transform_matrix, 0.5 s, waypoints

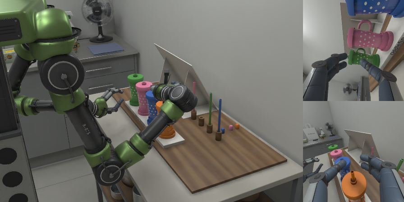R 510 -14 1160, 48 85 -21, 87 -49 -1, 33, tips 0 -26 146, 12 24 146, -12 25 146. L 385 235 1041, 93 34 14, 13 4 -99, 29, tips 0 24 146, 12 -23 147, -12 -23 147. Base. Camera -38 -1155 1698, 35 83 -43, 91 -40 -4
right matrix: 0.110 0.869 0.482 0.510 0.184 -0.494 0.850 -0.014 0.977 -0.005 -0.214 1.160; gripper: 0.033; thumb: 0.000 -0.026 0.146; index: 0.012 0.024 0.146; middle: -0.012 0.025 0.146
left matrix: 0.340 0.128 0.932 0.385 -0.940 0.043 0.337 0.235 0.003 -0.991 0.135 1.041; gripper: 0.029; thumb: 0.000 0.024 0.146; index: 0.012 -0.023 0.147; middle: -0.012 -0.023 0.147
base: 0.000 0.000 0.000

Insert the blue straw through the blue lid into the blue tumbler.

right matrix: 0.144 0.743 0.654 0.628 0.147 -0.669 0.728 -0.077 0.979 -0.009 -0.206 1.194; gripper: 0.034; thumb: 0.000 -0.027 0.146; index: 0.012 0.025 0.146; middle: -0.012 0.026 0.146
left matrix: 0.340 0.127 0.932 0.386 -0.941 0.042 0.337 0.235 0.004 -0.991 0.134 1.040; gripper: 0.030
